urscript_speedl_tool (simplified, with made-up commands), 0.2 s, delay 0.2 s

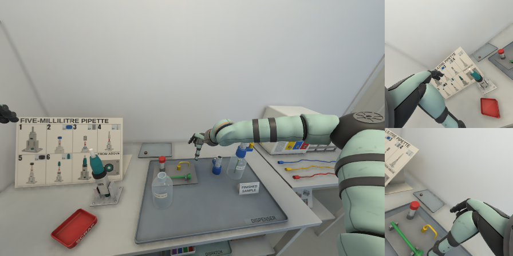R 30 352 456, -31 95 4, -31 -14 94, 61, tips 13 -11 103, 13 89 104, 5 37 62. L -333 149 176, 0 100 0, 42 0 -91, 81, tips 12 31 89, 18 -110 90, 3 -111 91. Base. Head -25 18. Camera 541, 4 47 88, 100 -8 0

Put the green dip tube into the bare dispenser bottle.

right: speedl(in_tool([-0.018, -0.015, 0.014, 0.09, 0.05, 0.21]), a=5)
right: rq_move(63)
right: set_thumb([0.000, 0.000, 0.000])
right: set_index([0.000, 0.000, 0.000])
right: set_middle([0.000, 0.000, 0.000])
left: speedl(in_tool([0.000, 0.000, 0.000, 0.00, 0.00, 0.00]), a=5)
left: rq_move(0)
left: set_thumb([0.000, 0.000, 0.000])
left: set_index([0.000, 0.000, 0.000])
left: set_middle([0.000, 0.000, 0.000])
set_base([0.000, 0.000, 0.00])
set_head([0.00, 0.00])
